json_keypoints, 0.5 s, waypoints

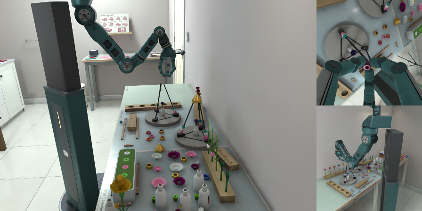R 339 -344 278, -41 -25 -88, -89 29 34, 12, tips 0 -16 153, 9 5 153, -14 8 153. Base. Camera -722 -1204 620, 70 62 -36, 65 -76 -3
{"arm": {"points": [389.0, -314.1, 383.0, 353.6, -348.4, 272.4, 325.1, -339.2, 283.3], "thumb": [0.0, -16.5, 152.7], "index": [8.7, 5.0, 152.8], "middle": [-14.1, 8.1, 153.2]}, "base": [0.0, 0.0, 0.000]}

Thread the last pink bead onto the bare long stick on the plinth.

{"arm": {"points": [357.7, -327.8, 392.1, 322.3, -340.9, 277.7, 308.7, -327.0, 282.1], "thumb": [0.0, -14.4, 151.8], "index": [3.4, 2.5, 150.1], "middle": [-9.1, 5.4, 150.9]}, "base": [-0.2, 0.0, 0.000]}
